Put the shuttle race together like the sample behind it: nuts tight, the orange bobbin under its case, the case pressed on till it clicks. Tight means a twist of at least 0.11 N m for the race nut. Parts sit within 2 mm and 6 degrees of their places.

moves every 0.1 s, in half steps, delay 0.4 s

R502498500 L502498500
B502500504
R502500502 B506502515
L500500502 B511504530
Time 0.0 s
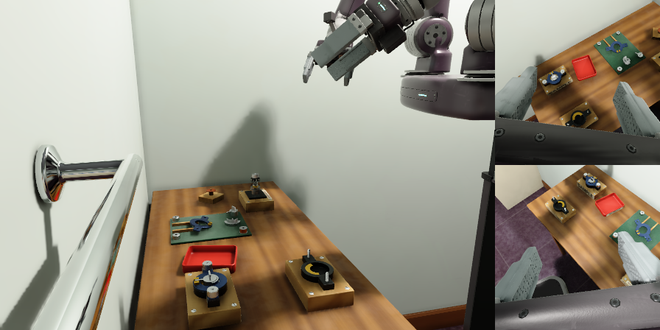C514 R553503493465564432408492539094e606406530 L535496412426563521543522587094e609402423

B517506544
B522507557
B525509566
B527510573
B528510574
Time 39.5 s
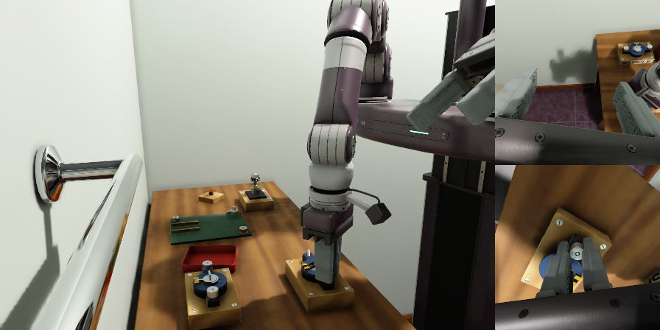C514 R535583396501600501431501428017e553474437 L556511355425563481494522597094e614417402

R502498502500434500500
R502498502500386500500
R502498502500378500500
R502498502500376500500
R500498502500376500500
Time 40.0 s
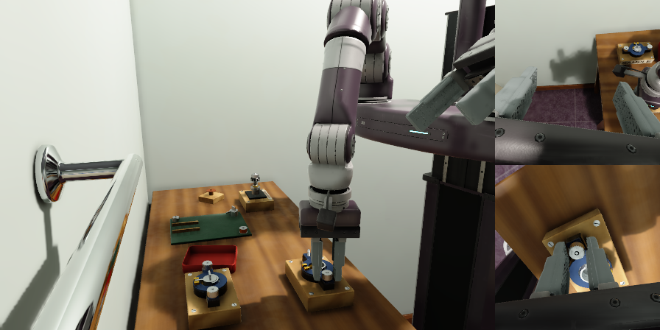C514 R535583396500600501400500508024e553474437 L556511355425563481494522597094e614417402

R500498502500376500500
R500498504500376500500
R502498504502378500500
R502498502502378500500
R500498502500376500500
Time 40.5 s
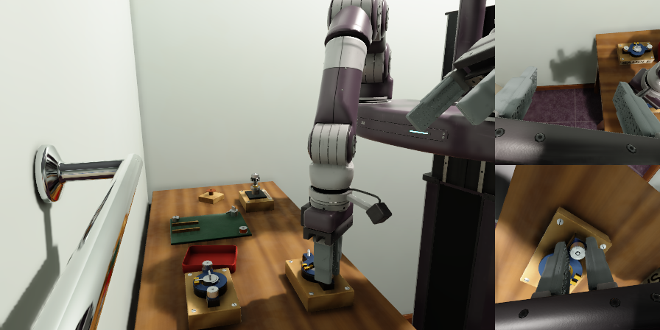C514 R535583396500600501441501419023e553474437 L556511355425563481494522597094e614417402

R500498502500376500500
R500498502500378500500
R502498502500378500500
R502498502500376500500
R502498502500376500500
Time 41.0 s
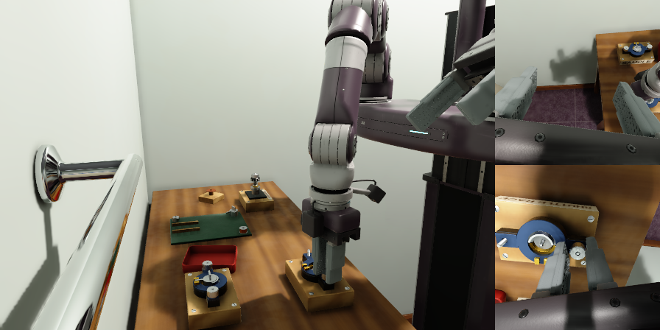C514 R535583396500600501557501418023e553473437 L556511355425563481494522597094e614417402

R500498502500376500500
R500500502500378500500
R500500502500378500500
R502498502500378502500
R502496502500376502500
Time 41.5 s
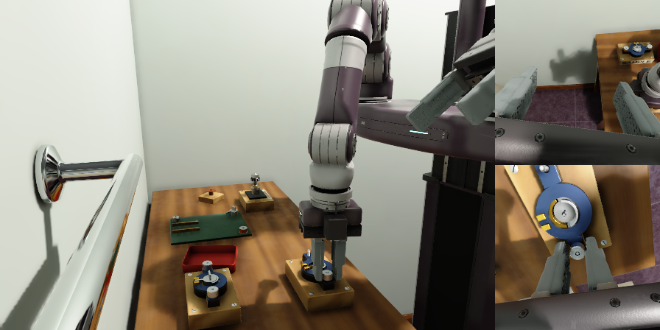C514 R535583396500600500600500504023e553473437 L556511355425563481494522597094e614417402

R502498502500376500500
R500498502500376500500
R500498504500378500500
R500498504500376500500
R502498502500384500489
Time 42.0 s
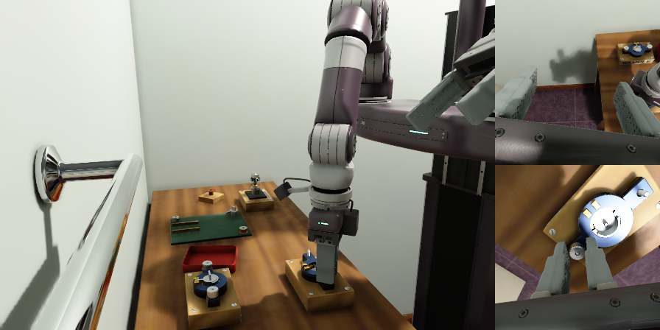C514 R535583396500600500529500596023e553473437 L556511355425563481494522597094e614417402

R502498502500426500500
R500498502500472500500
R500498502500496500493
R500498502500500500493
hold
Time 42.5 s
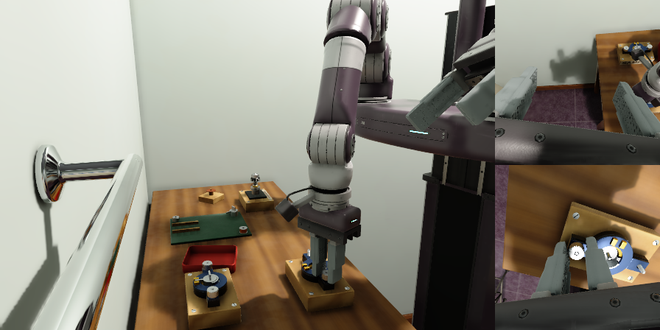C514 R535583396501600500428500569017e553473437 L556511355425563481494522597094e614417402

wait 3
R500498502500550500500
R500498502500600500500
R500498502500622500500
R500498502500622502500
R500498504500624502500
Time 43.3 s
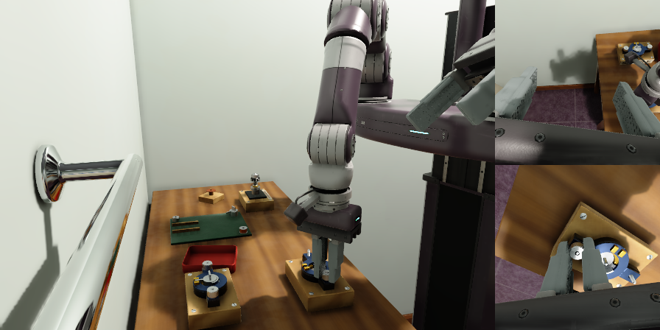C514 R535583396501600500420500560017e553474437 L556511355425563481494522597094e614417402

R500498504500624500500
R500498504498622500500
R500498504498622500500
R500498504500624500500
R500498504500624500500
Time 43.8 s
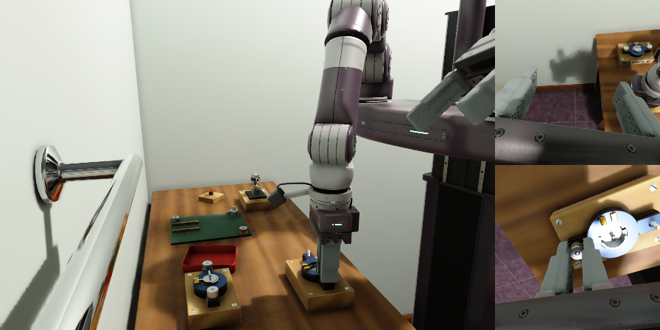C514 R535583396500600500510500600017e553473437 L556511355425563481494522597094e614417402

R500498504500624500500
R500498504500624500500
R500498504500624500500
R500498504500622500500
R500498504500624500500
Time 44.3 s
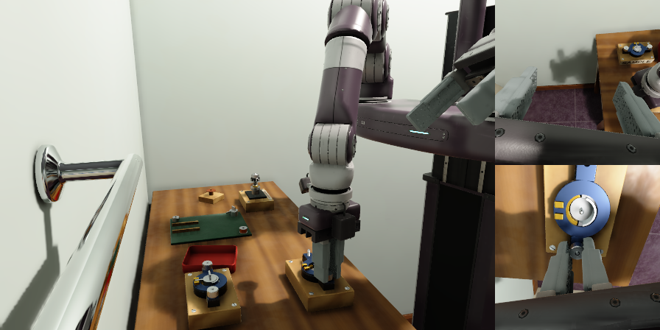C514 R535583396500600500593500535017e553473437 L556511355425563481494522597094e614417402

R500498504500624500500
R500498504500622500500
R500498504500624500500
R500498504500624500500
R500498504498624500500
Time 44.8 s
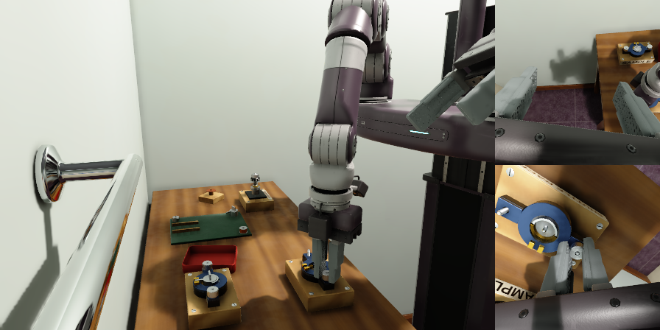C514 R535584396500600501572501431017e553474437 L556511355425563481494522597094e614417402

R500498504498624502500
R500498504500624502500
R502498504500624500500
R502498504500624500500
R502498504500622500500
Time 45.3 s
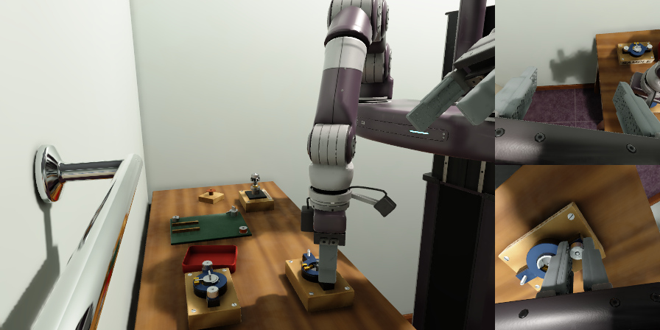C514 R535584396501600501470501405017e553474437 L556511355425563481494522597094e614417402

R500498504500608500510
R500498504500524500506
R502498502500432500500
R502498502500386500500
R502498502500378500500
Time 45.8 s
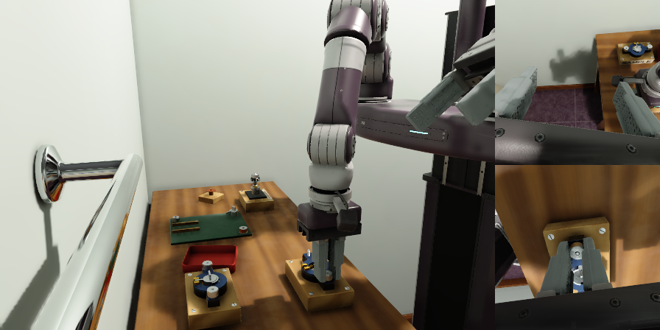C514 R535584396501600500401501486017e553474437 L555511355425563481494522597094e614417402

R500498502500376500500
R500498502500376500500
R500498502500376500500
R502498502500376500500
R502498502500376500500
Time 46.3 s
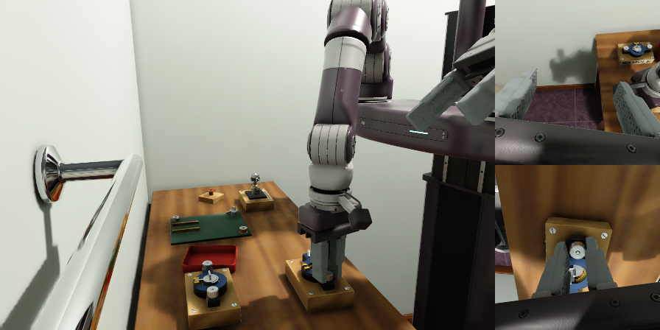C514 R535584397500600501417501444023e553474437 L556511355425563481494522597094e614417402

R500498502500376500500
R500498502502378500500
R500498502502378500500
R502498502500376500500
R502498502500376500500
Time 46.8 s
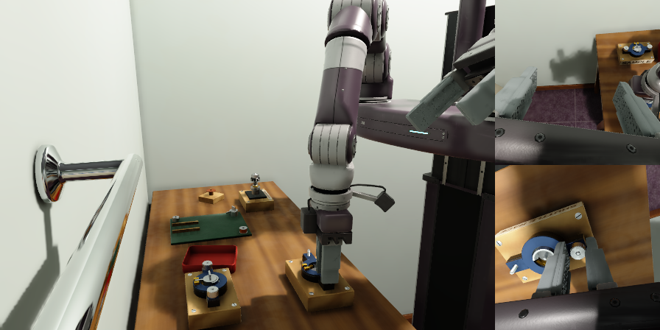C514 R535584396500600500515500401023e553474437 L556511355425563481494522597094e614417402

R500498502500378500500
R500498502500378500500
R500498502500376500500
R502498502500376500500
R502498502500376500500
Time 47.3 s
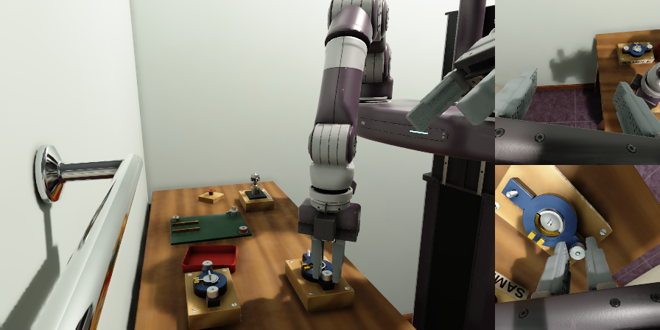C514 R535584396500600500596500471023e553473437 L556511355425563481494522597094e614417402

R502498502500376500500
R500498502500378500500
R500500504500378500500
R500498504500378500500
R502498502500376500500
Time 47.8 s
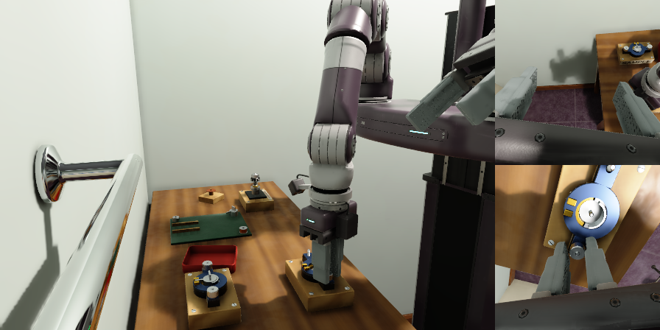C514 R535584396500600500568500574023e553473437 L556511355425563481494522597094e614417402

R502498502500376500500
R502498502500384500488
R500498502498428500500
R500498502498472500500
hold
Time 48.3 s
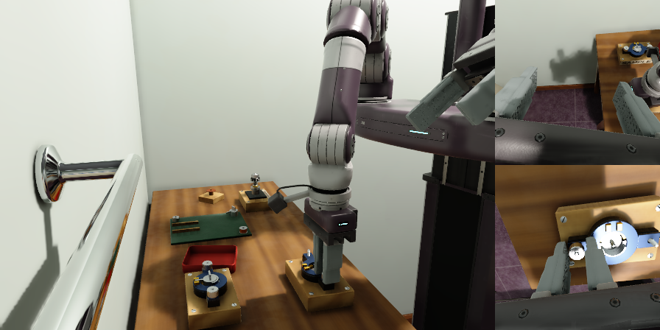C514 R535584396501600500464500593023e553474437 L556511355425563481494522597094e614417402

hold
R500498502500500500490
hold
hold
R500498502500550500500
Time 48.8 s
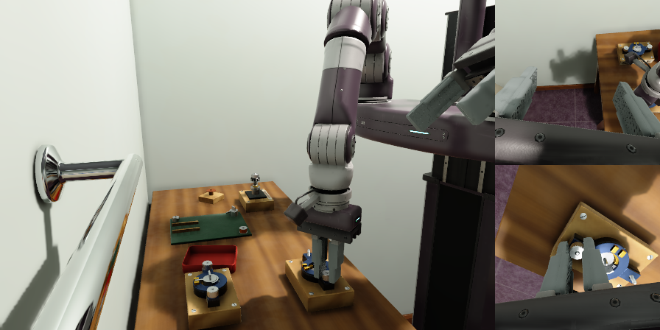C514 R535584396501600500420501560017e553474437 L556511355425563481494522597094e614417402

R500498502500600500500
R500498502500622500500
R500498502500622500500
R500498502500624500500
R500498504500624500500
R500498504500626500500
R500498504500624502500
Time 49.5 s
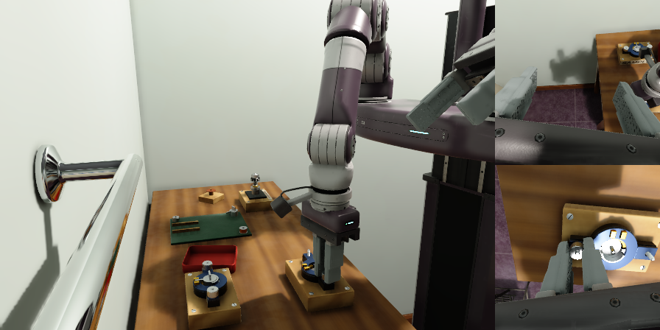C514 R535584396501600500464500593017e553474437 L556511355425563481494522597094e614417402

R500498504500622502500
R500498504500618500500
R500498504498592500500
R500498504500560500500
R500498504500544500500
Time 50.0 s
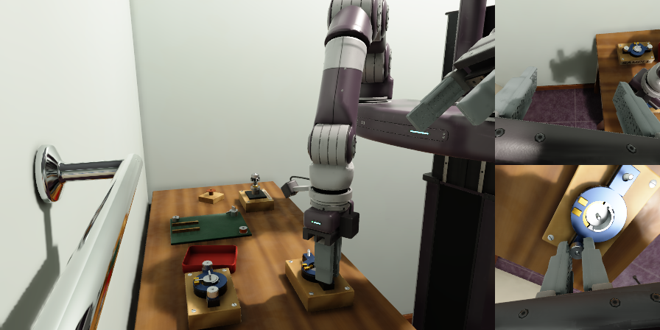C514 R535584396500600500569500572017e553473437 L556511354425563481494522597094e614417402

R500498504500542500500
R500498504500540500500
R500498504500546500500
R500498504500574500500
R500498504500604500500
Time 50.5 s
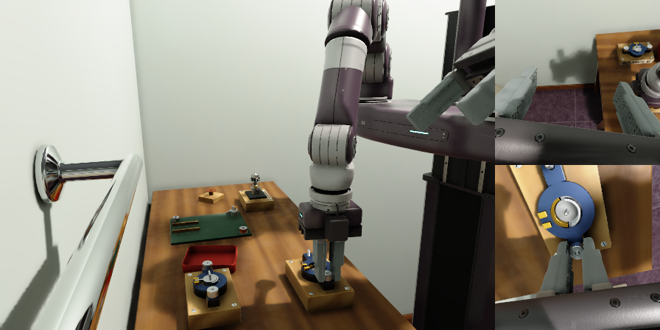C514 R535584396500600500600500506017e553474437 L556511355425563481494522597094e614417402

R500498504500618500500
R500498504500622500500
R502498504500622500500
R502498504500624500500
R502498504500624500500
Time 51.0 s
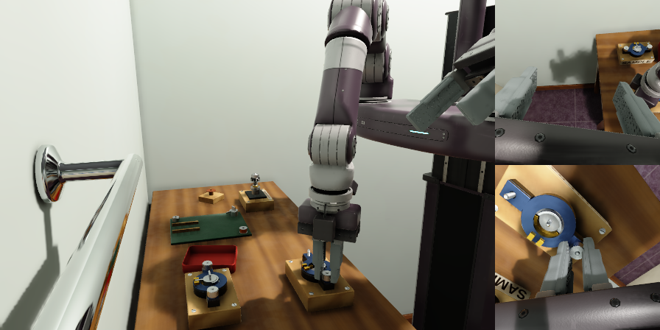C514 R535584396500600500585500448017e553474437 L556511355425563481494522597094e614417402

R502498504500622500500
R502498504500622502500
R502498504500622502500
R502498504500622500500
R502498502498624500500
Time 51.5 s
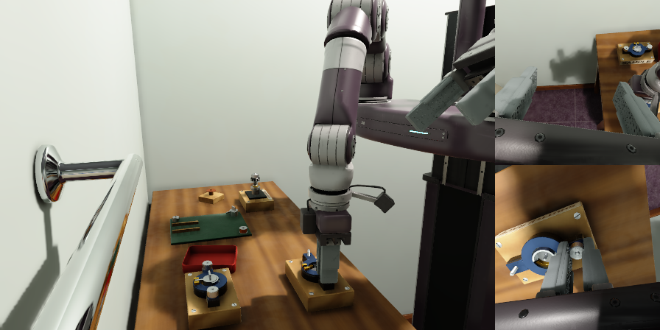C514 R535584396500600501491501400017e553474437 L555511355425563481494522597094e614417402

R502498502498624500500
R502498502500608500510
R500498502500526500506
R500498502500434500500
R500498502500386500500
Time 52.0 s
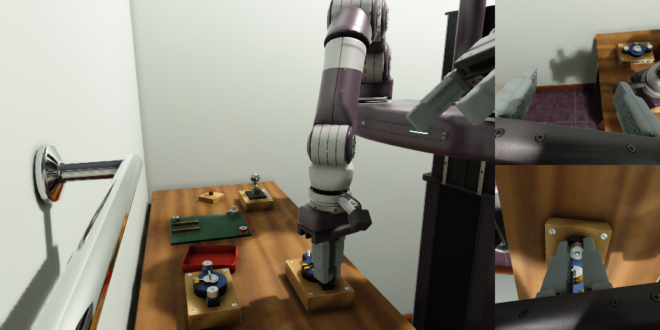C514 R535584396501600501407501464017e553474437 L556511355425563481494522597094e614417402

R502498502500376500500
R502498502500376500500
R500498502500376500500
R500498502500376500500
R500498502500378500500
